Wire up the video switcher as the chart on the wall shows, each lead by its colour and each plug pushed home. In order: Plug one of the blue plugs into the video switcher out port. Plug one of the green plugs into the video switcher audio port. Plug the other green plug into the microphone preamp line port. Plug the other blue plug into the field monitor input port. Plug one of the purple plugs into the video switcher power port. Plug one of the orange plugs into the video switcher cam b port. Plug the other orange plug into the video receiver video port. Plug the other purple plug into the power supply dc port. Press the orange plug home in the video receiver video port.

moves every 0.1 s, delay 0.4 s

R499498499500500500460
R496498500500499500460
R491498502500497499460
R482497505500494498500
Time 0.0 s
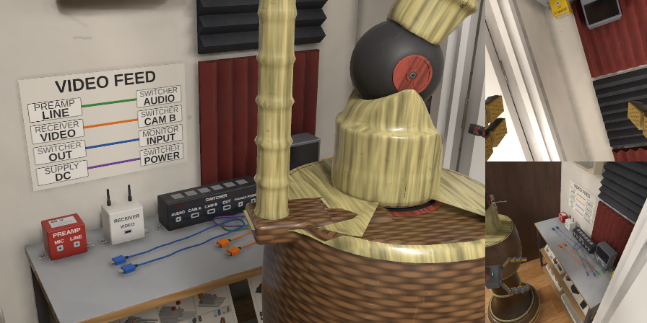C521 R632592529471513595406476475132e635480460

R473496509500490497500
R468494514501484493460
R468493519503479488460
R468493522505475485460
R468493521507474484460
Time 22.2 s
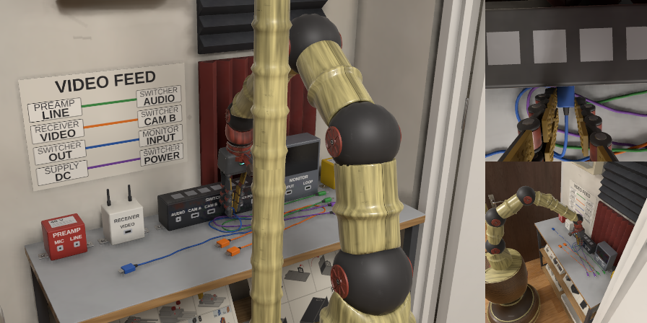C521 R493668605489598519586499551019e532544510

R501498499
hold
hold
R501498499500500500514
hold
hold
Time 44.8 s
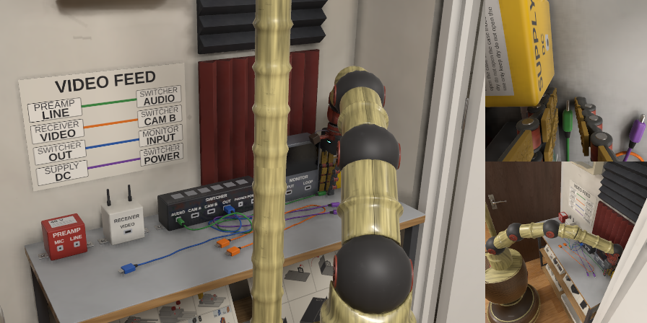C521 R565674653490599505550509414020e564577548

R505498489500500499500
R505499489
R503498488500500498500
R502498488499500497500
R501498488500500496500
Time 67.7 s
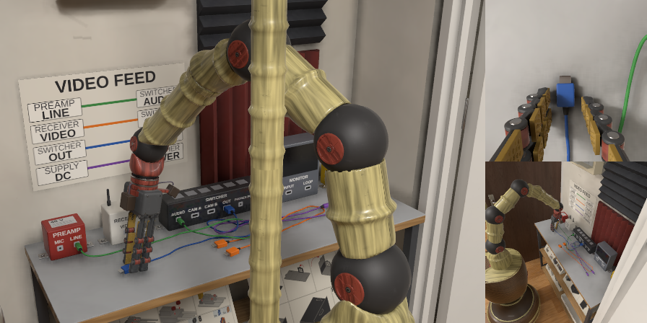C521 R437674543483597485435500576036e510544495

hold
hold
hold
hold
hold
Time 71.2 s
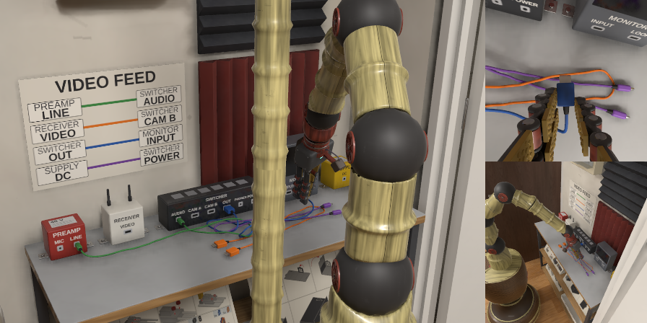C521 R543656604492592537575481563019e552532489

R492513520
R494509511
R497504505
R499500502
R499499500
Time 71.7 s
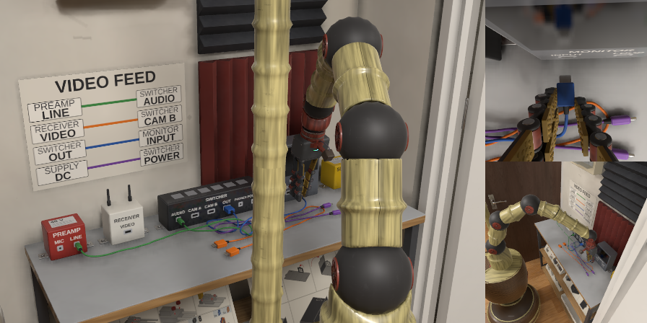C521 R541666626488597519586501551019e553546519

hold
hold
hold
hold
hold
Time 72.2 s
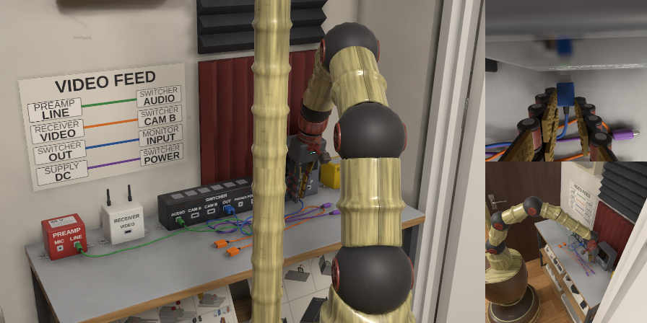C521 R540668628488597520586500552019e552549523

R501498501
R500498503
R499498504
R498498504501500500500
R498498504
R497498503
R496498505
R496498506
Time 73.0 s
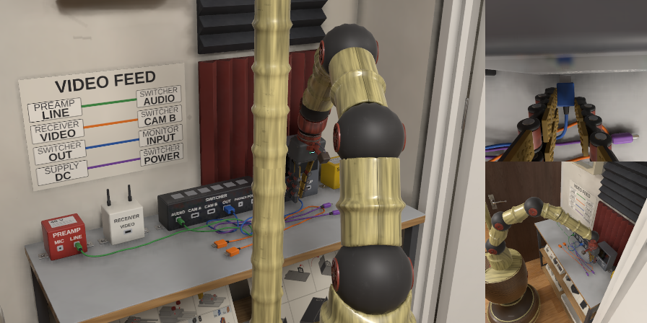C521 R540668630488597520586500552019e552550524

R496498507
R495499508
R494499509
R495499509
R493499511
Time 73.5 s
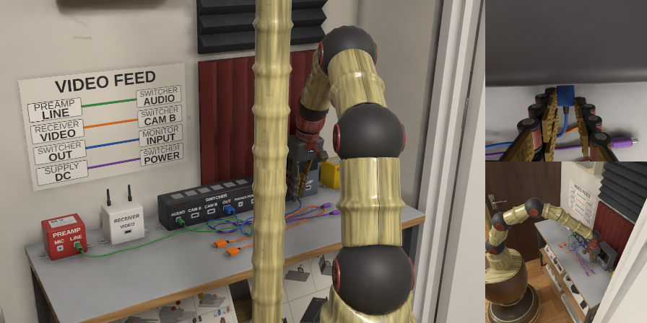C521 R539668631488597519586500552019e552551525

R499499500501500500500
R500499499502500501500
hold
hold
hold
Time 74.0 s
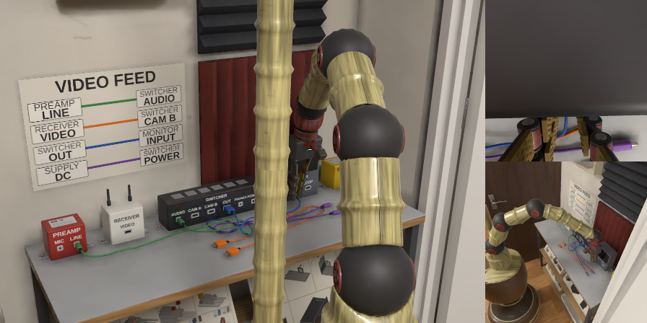C521 R538668632489598518585500552019e551553528

hold
R500499499502501501500
R500499498
hold
hold
hold
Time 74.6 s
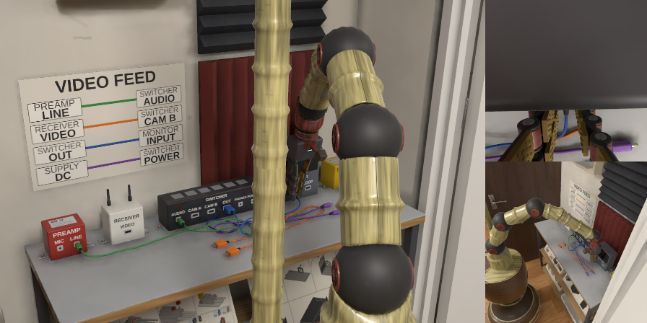C521 R538668632488597519585500552019e551552526

R500498498500500500514
hold
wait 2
R501498499
hold
hold
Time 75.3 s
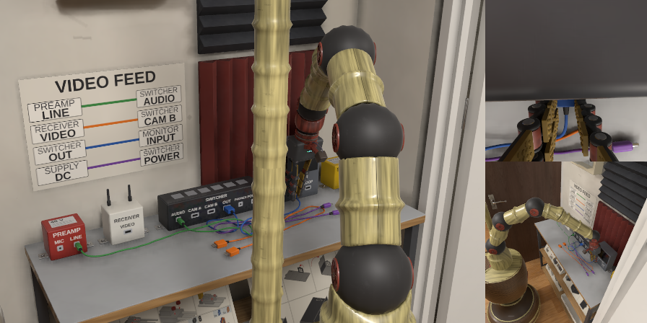C521 R538668632488597521586500551019e552551525

hold
R502495497
R504489493500502500500
R509483489501508500500
R514480488502518500500
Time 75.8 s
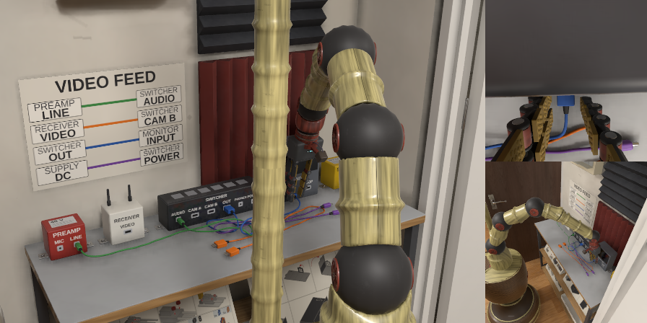C521 R538668632488597520586500551033e552551525

R516482490504526501494
R516487493505530502500
R514493496504532502500
R513496499501533503500
R512497499497532503500
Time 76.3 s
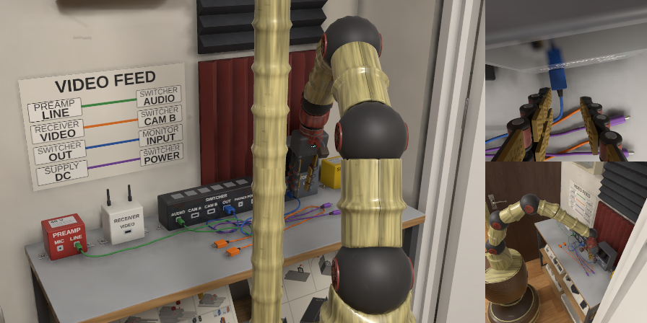C521 R543661627491597525594499535033e553546519

R513498499495532503500
R512499499494532501500
R512501499493532499500
R511503499495532498500
R511506499497531498500
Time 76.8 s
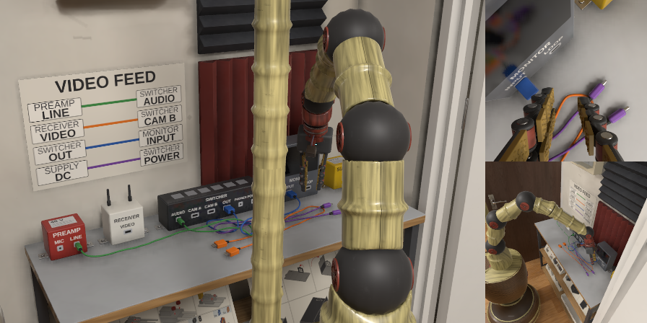C521 R550659626502596528597504476027e552542514

R510509499500526498500
R508513499501520498500
R505514498501512498500
R502509499501505499500
R500503499
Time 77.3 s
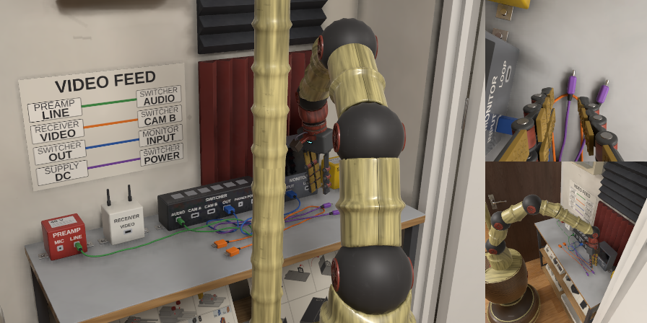C521 R556661626515598514568500427027e551547522

R500500499
hold
hold
R502498501499500501500
R504498502499500502500
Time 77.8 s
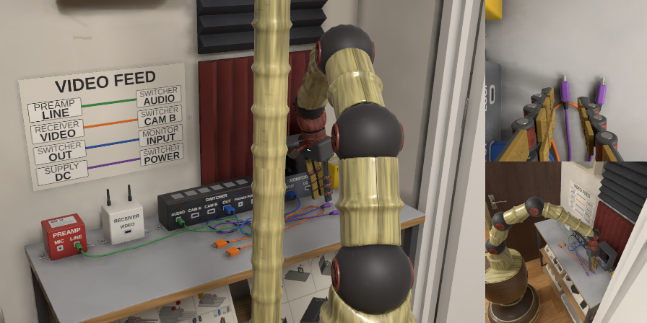C521 R558667626519597512556500417027e551550525

R508498505497499505500
R510499506496499506500
R509503506497499506500
R507508504498499504500
R504512501
R500512499
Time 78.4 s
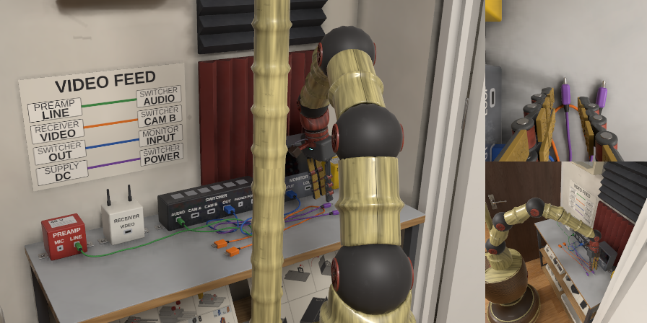C521 R559667627515598510556500417027e553552526

R495509495500500500500
R491504492
R491500493
R493499494
R495499496
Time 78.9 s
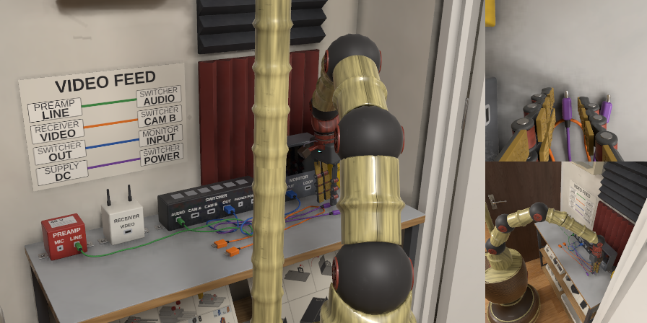C521 R562672629509599507557500418027e556556531

hold
R499499498
hold
hold
hold
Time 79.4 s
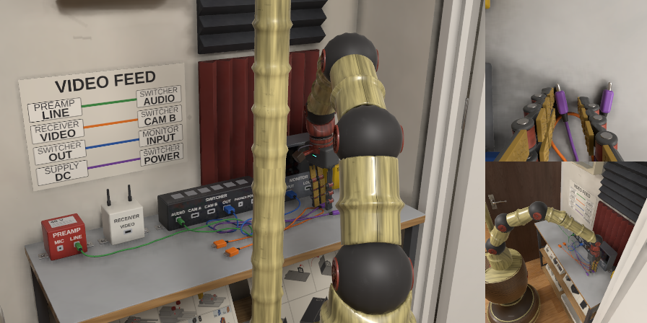C521 R558674627509599507557500418027e554555530

hold
R500500499
hold
R500501499
hold
R500498499
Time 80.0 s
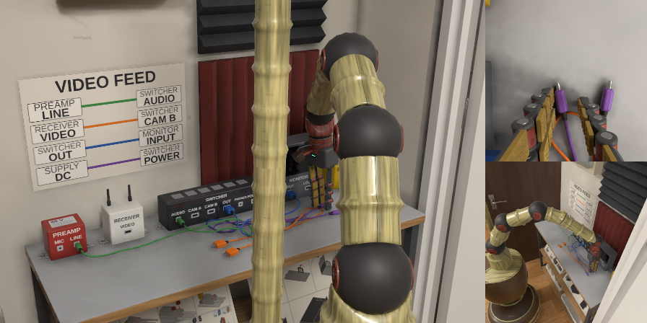C521 R558674627509599507557500418027e554555529

hold
hold
hold
hold
R500499499
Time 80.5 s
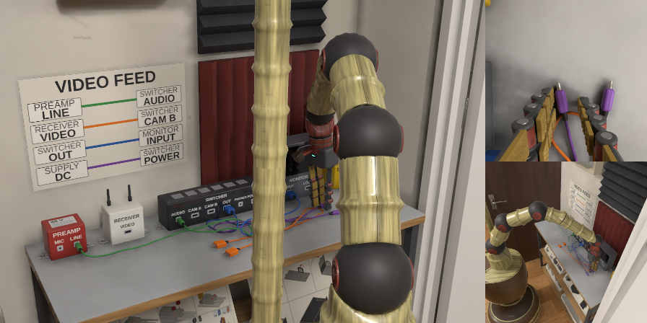C521 R558674627509599507557500418027e554555530

hold
R501499498
hold
hold
R500495499
R500491499
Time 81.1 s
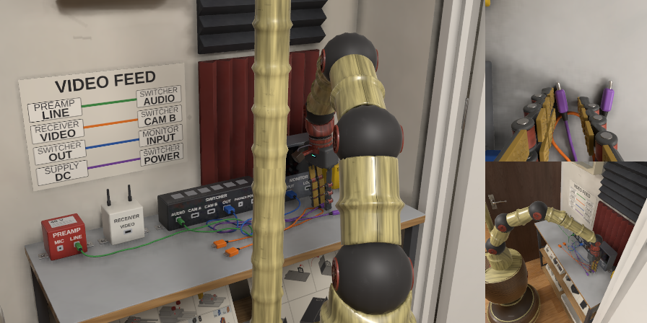C521 R558674627509599507557500418027e554555530

R500486500
R500484500
R500487499
R500493499
R500497499
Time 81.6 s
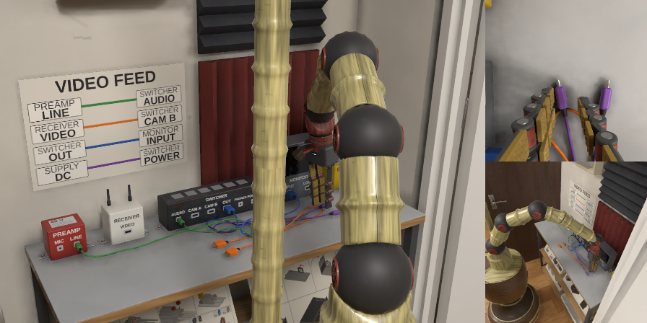C521 R558672626509599507557500418027e554554529

hold
hold
hold
hold
R500498499
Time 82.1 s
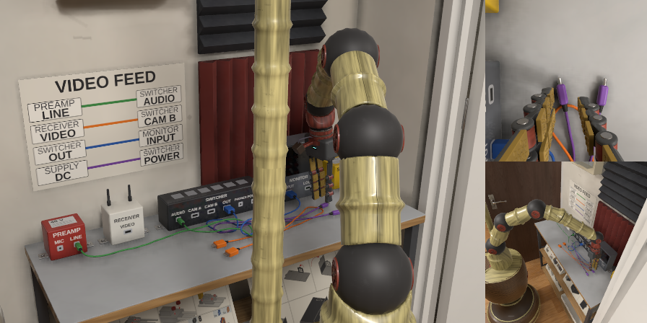C521 R558668627509599507557500418027e554553528

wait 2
R501498501501497499500
R502498503503494497500
R504501506505490495500
R505503507505488493500
R503508504504492495500
R500512500
R497510495
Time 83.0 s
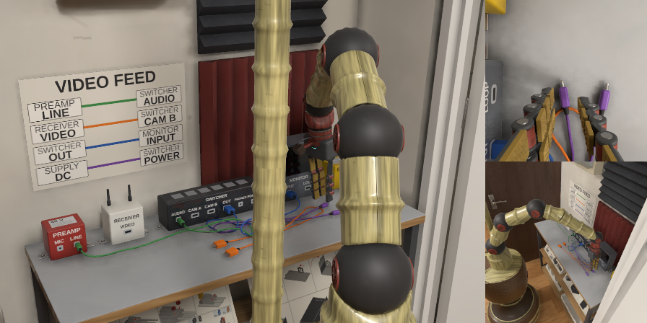C521 R559668628512599510562501422027e554552527

R493504492500499500500
R492500491
R494499492
R497498495
hold
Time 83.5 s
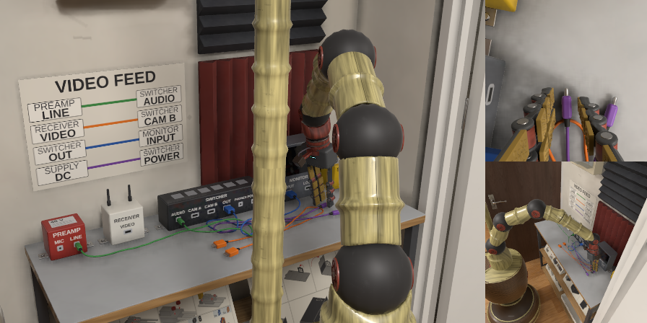C521 R559673629516597515569500428027e552553527

R499499499
R500499499
hold
hold
hold
hold
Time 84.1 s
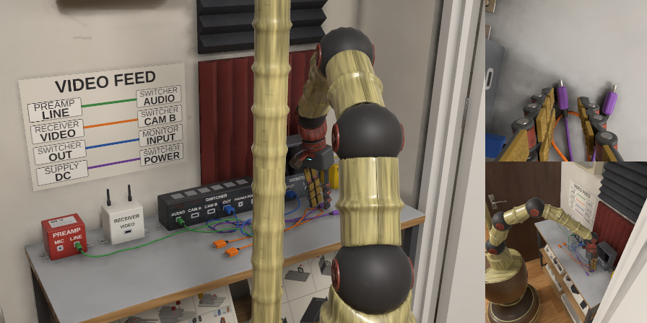C521 R556673626516597516570500429027e551552525

hold
R500500499
hold
R501501499
R501498499
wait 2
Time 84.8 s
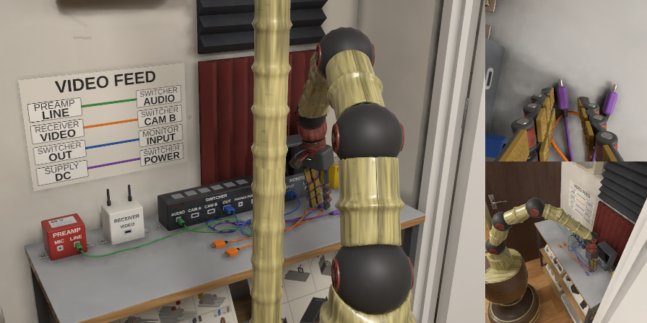C521 R556673626516597516570500429027e551552525

R500499499
hold
hold
hold
hold
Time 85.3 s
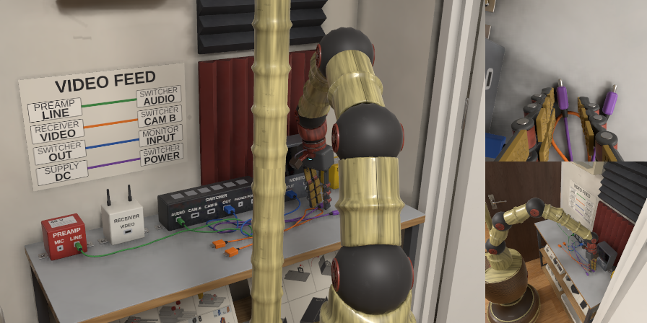C521 R556673626516598515570500429027e551552525

hold
R500495499
R500490499
R501485499
R501484499
R501488499
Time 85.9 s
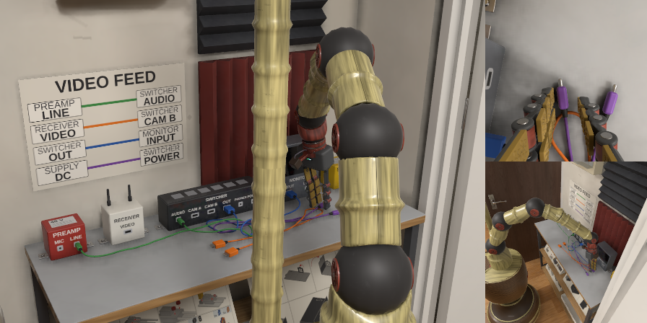C521 R556673626516598515570500429027e551552525

R500492500
hold
hold
hold
R502498501
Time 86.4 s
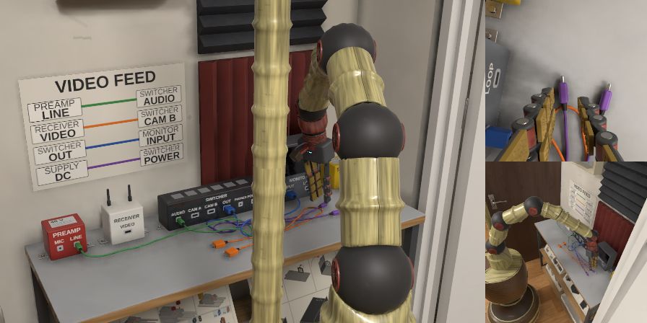C521 R556668626516598516570500429027e551550523

R504498504501499500500
R506500508501497500500
R507502509500496500500
R505508507
R502513502
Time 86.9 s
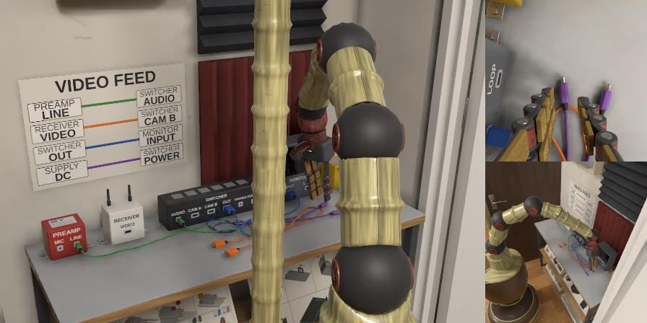C521 R557667626516597515570500429027e551550524

R497511495
R493506491
R492501491
R494499492
R497498495
